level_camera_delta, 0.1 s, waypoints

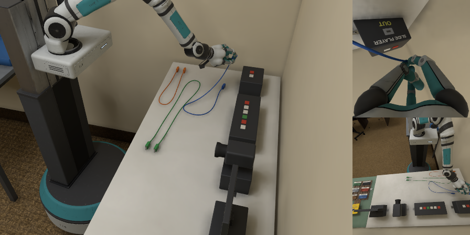R 276 851 1426, 78 46 43, 32 -88 36, 40, tips 0 28 100, 3 -4 144, 21 28 147, -12 17 146, -11 -3 148. Base. Camera 1012, 0 66 75, 100 0 0

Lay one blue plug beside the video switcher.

R518490483501516491499t500500500i487500491m500500499r500500500l512502494 B500501500
